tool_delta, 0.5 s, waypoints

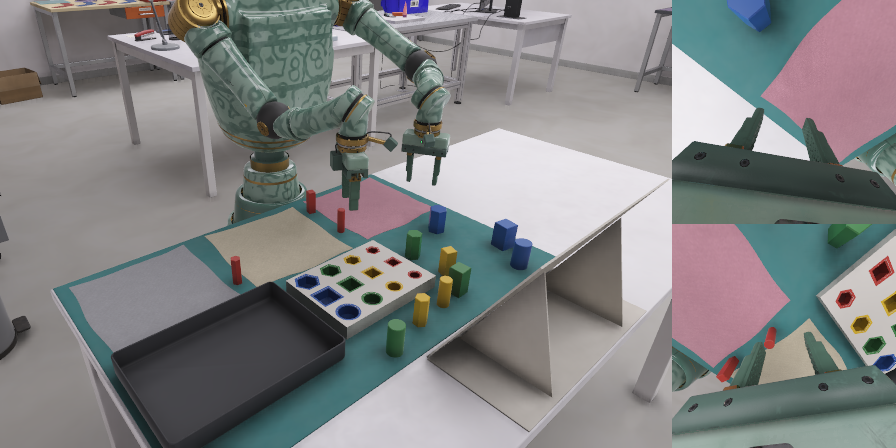R 37 513 1028, -1 100 0, 22 0 -98, 55. L 228 536 1195, -1 100 0, -94 -1 33, 55. Base. Camera 1367, 1 49 87, 100 -1 0

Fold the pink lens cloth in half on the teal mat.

R540488515500500464488 L513496515500501535488 B500500500
